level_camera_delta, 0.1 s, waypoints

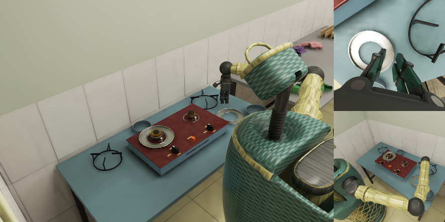R 332 977 1566, 0 100 0, 3 0 100, 28. Base. Camera 1080, -3 56 83, 100 6 0

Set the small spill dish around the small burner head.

R538530520500501500500 B500500500
